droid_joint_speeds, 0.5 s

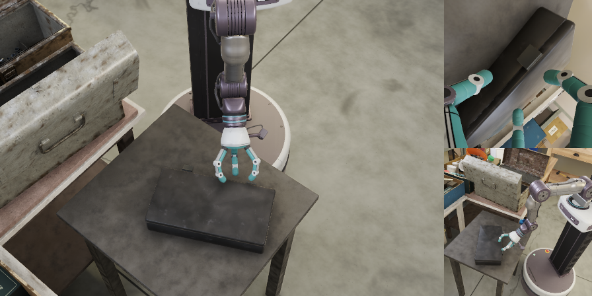R joints 2 84 106 -55 -1, 514 -12 67, 71 -2 -71, 71 -1 71, 66, tips 0 -39 120, 34 20 120, -34 20 121. Torso joints 683. Camera 1242 -114 1256, -57 5 -82, 9 100 0

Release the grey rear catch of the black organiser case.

[-0.13, 0.00, -0.14, 0.13, 0.00, 0.45, 0.000, 0.000, 0.000, 0.000, 0.000, 0.000, 0.000, 0.000, 0.000, 0.000]
